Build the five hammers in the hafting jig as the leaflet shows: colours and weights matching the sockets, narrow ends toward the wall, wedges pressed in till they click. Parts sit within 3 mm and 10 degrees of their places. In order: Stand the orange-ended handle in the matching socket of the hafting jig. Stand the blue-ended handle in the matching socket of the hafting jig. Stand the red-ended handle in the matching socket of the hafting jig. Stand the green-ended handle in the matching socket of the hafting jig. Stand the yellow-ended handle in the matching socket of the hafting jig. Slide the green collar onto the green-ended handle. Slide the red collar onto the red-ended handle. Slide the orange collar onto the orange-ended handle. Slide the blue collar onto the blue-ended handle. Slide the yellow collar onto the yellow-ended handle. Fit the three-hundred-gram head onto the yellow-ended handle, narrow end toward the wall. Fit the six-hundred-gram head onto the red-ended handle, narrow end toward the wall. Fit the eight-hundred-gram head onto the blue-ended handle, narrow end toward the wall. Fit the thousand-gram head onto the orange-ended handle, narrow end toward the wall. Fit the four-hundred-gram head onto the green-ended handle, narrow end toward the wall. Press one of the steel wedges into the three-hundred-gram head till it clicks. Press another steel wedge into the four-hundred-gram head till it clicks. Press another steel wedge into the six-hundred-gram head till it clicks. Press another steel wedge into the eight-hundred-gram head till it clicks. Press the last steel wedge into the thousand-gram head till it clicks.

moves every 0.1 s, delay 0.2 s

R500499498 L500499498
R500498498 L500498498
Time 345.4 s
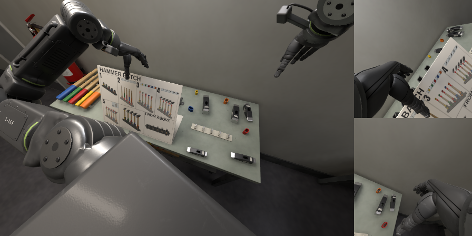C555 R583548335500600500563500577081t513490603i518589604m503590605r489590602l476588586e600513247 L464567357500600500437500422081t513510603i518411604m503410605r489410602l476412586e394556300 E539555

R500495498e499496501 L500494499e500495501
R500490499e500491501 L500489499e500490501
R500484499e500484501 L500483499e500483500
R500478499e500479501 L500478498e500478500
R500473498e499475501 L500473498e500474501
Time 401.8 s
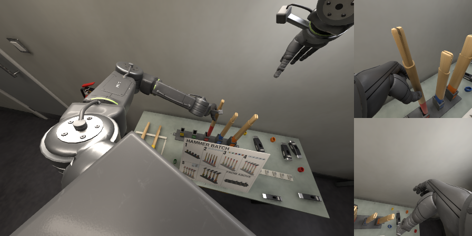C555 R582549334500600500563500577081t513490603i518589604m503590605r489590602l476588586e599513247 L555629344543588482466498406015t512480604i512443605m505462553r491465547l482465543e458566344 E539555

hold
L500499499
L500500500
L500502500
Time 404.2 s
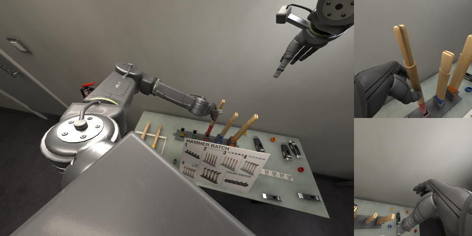C555 R582549334500600500563500577081t513490603i518589604m503590605r489590602l476588586e599513247 L555629345543588482466498406015t511480604i513443605m505462553r492464547l482464543e457566344 E539555

hold
hold
hold
hold
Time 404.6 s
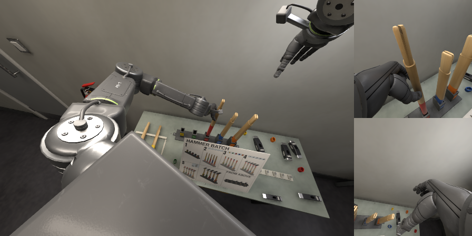C555 R582549334500600500563500577081t513490603i518589604m503590605r489590602l476588586e599513247 L555629344543588482466498406015t512480604i513443605m505462553r492464547l482464543e457566344 E539555

hold
hold
L500499498500498499500
L499499497500497499500
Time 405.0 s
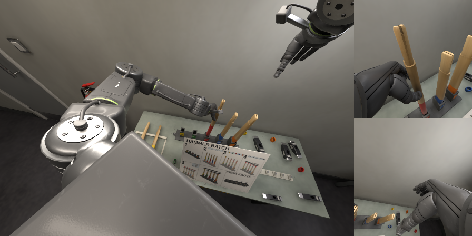C555 R582549334500600500563500577081t513490603i518589604m503590605r489590602l476588586e599513247 L555629344543588482466498406015t512480604i513443605m505462553r492464547l482464543e457567344 E539555

L499499497501496499500
L499500497501495500500
L499500497501495500500
L500500497500495500500
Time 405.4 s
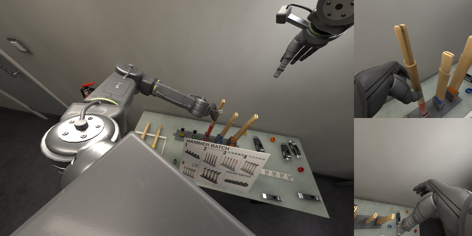C555 R582549334500600500563500577081t513490603i518589604m503590605r489590602l476588586e599513247 L555629344545588483468498405015t512480604i513443605m505462553r492464547l482464543e457567344 E539555

hold
hold
hold
hold
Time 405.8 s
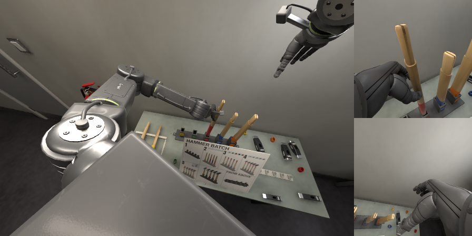C555 R582549334500600500563500577081t513490603i518589604m503590605r489590602l476588586e599513247 L555629344546588486474499404015t512480604i513443605m505462553r492464547l482464543e458568344 E539555

hold
hold
hold
hold
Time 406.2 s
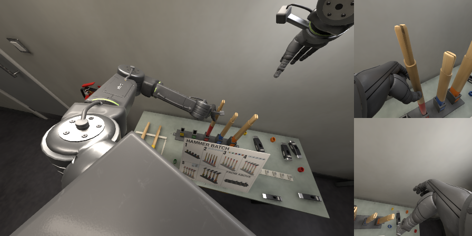C555 R582549334500600500563500577081t513490603i518589604m503590605r489590602l476588586e599513247 L555629344546588486474499403015t512480604i513443605m505462553r492464547l482464543e458569343 E539555

hold
hold
L499499498
L497499499
